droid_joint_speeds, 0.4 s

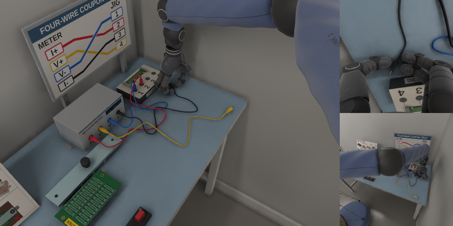R joints 88 48 -113 58 -68 11 10, 880 -632 3, 0 0 -100, -5 100 0, 23, tips 0 -23 159, 15 22 160, -15 22 160. Torso joints 734. Base. Camera 230 -89 759, 53 -43 -73, -63 -78 0

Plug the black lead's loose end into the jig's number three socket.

[0.00, 0.00, 0.00, 0.00, 0.00, 0.00, 0.01, 0.95, 0.000, 0.012, 0.000, 0.000, -0.017, -0.001, 0.000, -0.017, -0.001, 0.000, 0.000, 0.000, 0.000]
